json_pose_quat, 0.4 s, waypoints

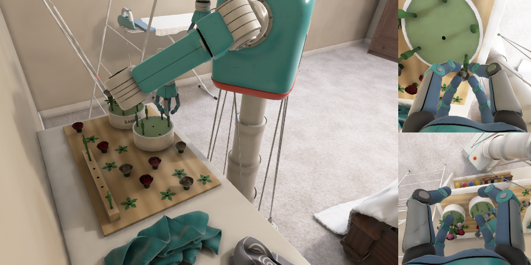R 272 -118 372, 0 -1 -100, 0 100 -1, 60, tips 0 -37 123, 36 0 123, 0 36 123, -36 0 123. L 313 118 160, 1 1 -100, 31 -95 0, 21, tips 0 17 123, 17 0 124, 0 -17 124, -17 0 123. Base. Camera -129 948 723, 28 -77 -58, -93 -37 4
{"right": {"position": [0.272, -0.118, 0.372], "rotation": [0.001, 0.000, 1.000, -0.003], "gripper": 0.060, "thumb": [0.000, -0.037, 0.123], "index": [0.036, 0.000, 0.123], "middle": [0.000, 0.036, 0.123], "ring": [-0.036, 0.000, 0.123]}, "left": {"position": [0.313, 0.118, 0.160], "rotation": [0.002, -0.987, -0.159, -0.004], "gripper": 0.021, "thumb": [0.000, 0.017, 0.123], "index": [0.017, 0.000, 0.124], "middle": [0.000, -0.017, 0.124], "ring": [-0.017, 0.000, 0.123]}, "base": [0.000, 0.000, 0.000]}

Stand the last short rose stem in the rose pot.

{"right": {"index": [0.037, 0.000, 0.123], "middle": [0.000, 0.037, 0.123], "ring": [-0.037, 0.000, 0.123]}, "left": {"position": [0.311, 0.194, 0.195], "rotation": [0.003, -0.987, -0.160, -0.004]}}
